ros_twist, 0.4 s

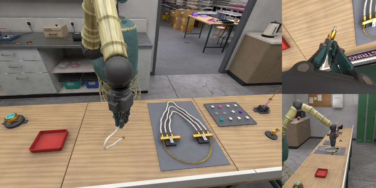R 768 -259 200, -1 -2 -100, 84 54 -2, 7. Base. Camera 1123 -371 625, -69 39 -61, 47 88 2

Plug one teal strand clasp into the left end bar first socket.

twist: {linear: {x: 0.006, y: 0.147, z: -0.002}, angular: {x: 0.02, y: 0.00, z: 1.64}}
gripper: {position: 0.000}
cmd_vel: {linear: {x: 0.000, y: 0.000}, angular: {z: 0.000}}
